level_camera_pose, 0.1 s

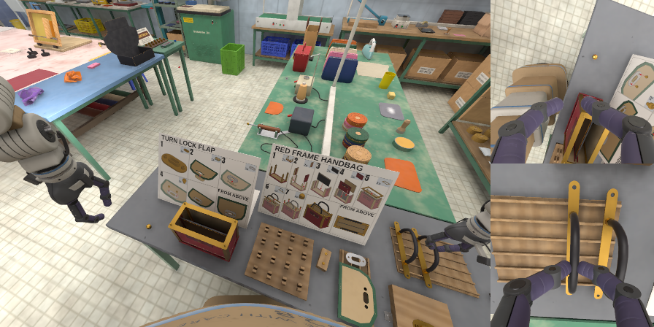R 625 637 203, 1 100 0, -95 1 32, 5, tips 0 -9 145, 0 13 146. L -365 433 234, 0 100 -1, 0 1 100, 20, tips 0 18 146, 0 -18 147. Base. Head 0 48. Camera 734, 0 74 67, 100 0 0
R656659301501600500405501532005t500500500i500500500 L409608308500600499500501600020t500500500i500500500 B500500500 E500500

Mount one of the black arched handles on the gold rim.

R656655301501600500405501532000t500517491i500472485 Lt500501500i500499500
